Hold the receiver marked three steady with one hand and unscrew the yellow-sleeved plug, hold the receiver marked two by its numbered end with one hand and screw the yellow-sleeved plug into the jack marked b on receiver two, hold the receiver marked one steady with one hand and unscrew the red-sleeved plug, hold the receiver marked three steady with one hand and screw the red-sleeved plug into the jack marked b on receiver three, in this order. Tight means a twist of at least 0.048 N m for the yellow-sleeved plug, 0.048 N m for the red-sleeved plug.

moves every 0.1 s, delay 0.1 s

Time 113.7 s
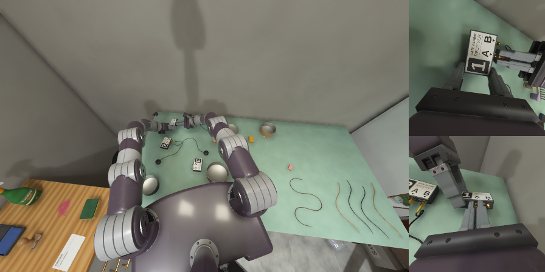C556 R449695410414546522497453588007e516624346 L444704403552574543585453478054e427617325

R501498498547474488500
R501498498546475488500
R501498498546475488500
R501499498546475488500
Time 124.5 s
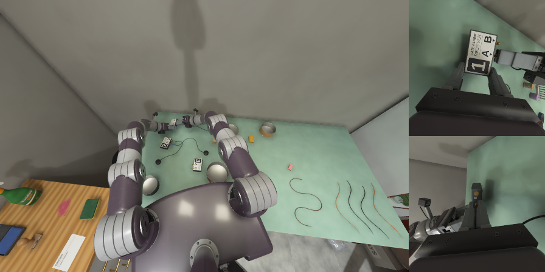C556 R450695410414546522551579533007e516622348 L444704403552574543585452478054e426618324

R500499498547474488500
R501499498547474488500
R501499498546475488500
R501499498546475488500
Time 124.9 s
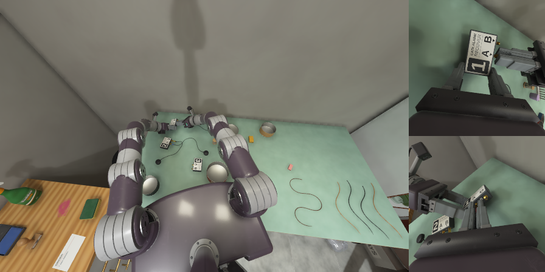C556 R450695410414546522536523590007e516623347 L444704403552574543585452478054e426618324

R501499498546475488500e500503500 Le499503499
R501499498546475488500
R500499499546475488500
R500499499547475488500
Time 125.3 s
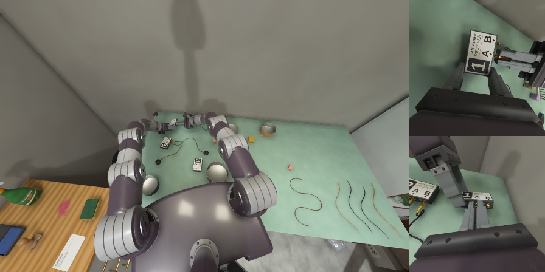C556 R450695410414546522492445583007e516624346 L444704403552574543585453478054e427618324

R501499498547475488500
R501499498546475487500
R501499498546475487500
R501499499546475487500
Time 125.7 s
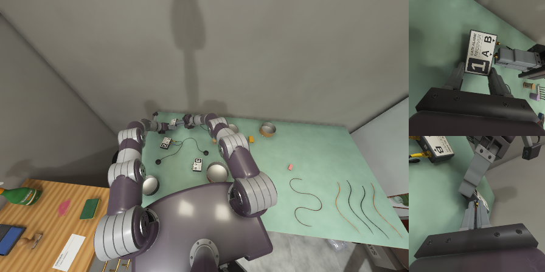C556 R450695410414546522460412527007e517625345 L444704403552574543585452478054e426618324

R500499499546475488500
R501499499543476488500e501508496
R501498498527486493500
R501499498509496498500
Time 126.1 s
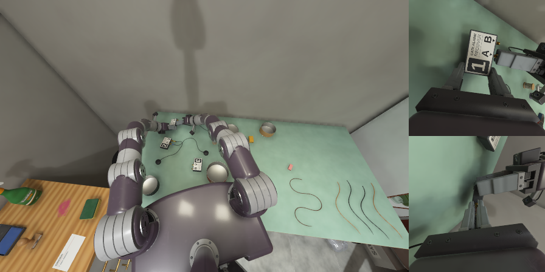C556 R450695410414546522449429450007e517628343 L444704403552574543585452479054e426618324

hold
hold
R500498499500500500510
R500498499500500500506
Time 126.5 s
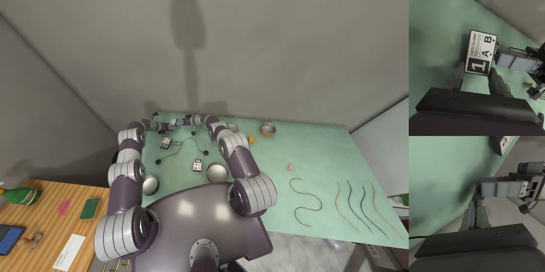C556 R450695410414546522450434443007e518629343 L444704403552574543585452478054e426618324

hold
R501499498
R501499498490506503500
R501499498471516508500
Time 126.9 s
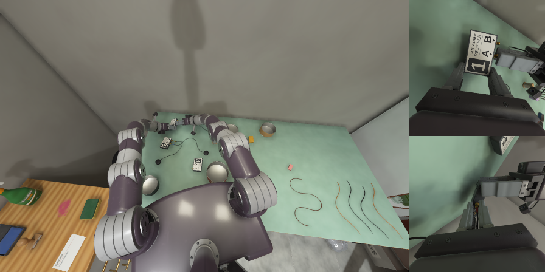C556 R450695410414546522450434443013e518629343 L444704403552573543585452478054e426618324

R500498498457523511500
R500498498453525512500
R500498498454525512500
R501498498454525512500
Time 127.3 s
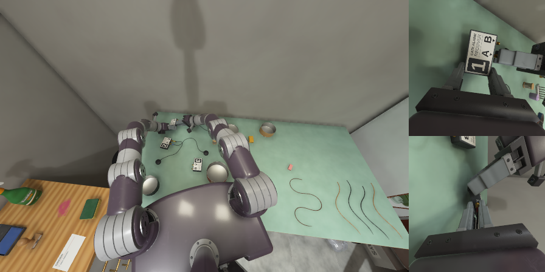C556 R450695410414546522454412505013e517626345 L444704403552574543585452478054e426618324

R501498498454526512500
R501499498454526512500
R500499499454525512500
R500499499454525513500
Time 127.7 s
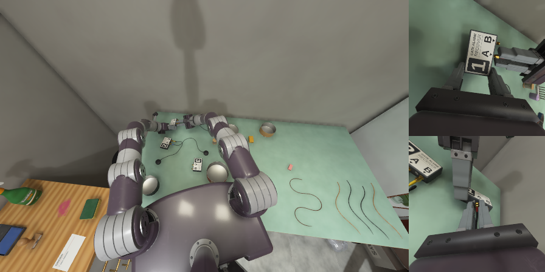C556 R450695410414546523485436575013e516623347 L444704403552574543585452478054e426618324

R501498498454525512500
R501498498454525512500
R500499498454526512500
R500499498454526512500
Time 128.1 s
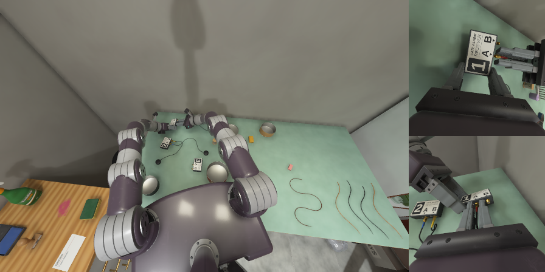C556 R450695410414546522526503597013e516623347 L444704403552574543585452478054e426618324

R500498499454526512500
R501499499454525512500
R501499498454525512500
R501499498454526512500
